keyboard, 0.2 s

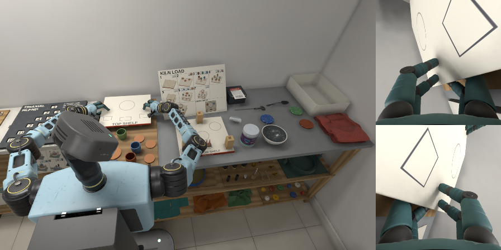R -241 862 986, -73 45 51, -39 -89 23, 7, tips 18 -17 129, 19 7 129, -19 5 128, -19 -17 131. L -492 860 966, 56 46 69, -32 89 -33, 7, tips 18 17 130, 19 -6 129, -19 -5 129, -19 17 131. Base. Camera 918, 1 72 70, 100 -2 0

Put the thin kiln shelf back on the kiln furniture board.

R> f8 x7 L> f8 x7
